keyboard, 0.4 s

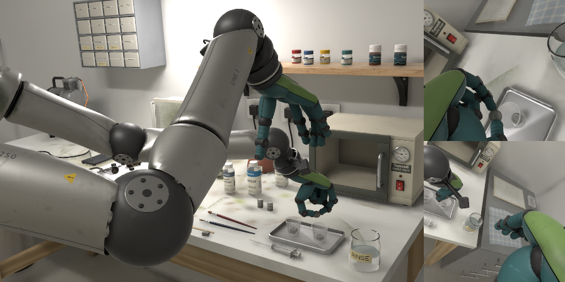R 112 227 754, 0 100 0, 81 0 59, 96, tips 15 -12 123, 21 106 124, 4 106 125, -13 107 122, -28 104 102. L 220 483 1001, -1 100 2, -94 0 -35, 6, tips 18 -32 107, 19 -60 108, 6 -44 65, -10 -41 58, -22 -41 52. Camera 548, -2 27 96, 100 6 0

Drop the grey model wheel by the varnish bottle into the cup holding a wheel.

L> d3 f16 s3 e1 x6
